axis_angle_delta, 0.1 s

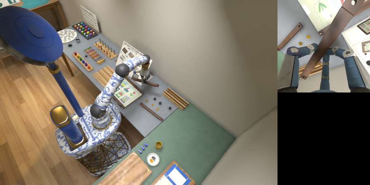R 568 143 998, -9 -6 -99, 81 57 -11, 18, tips 0 -25 146, 7 11 142, -6 11 141. Base. Camera -32 -663 2186, 33 49 -81, 83 -56 0

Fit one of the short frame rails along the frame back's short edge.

position: -4.2 3.6 1.8; rotation: 0.02 0.07 1.00 9.2; gripper: 0.3; thumb: 0.0 2.0 -0.9; index: -0.9 -1.2 -0.8; middle: 0.9 -1.2 -0.8
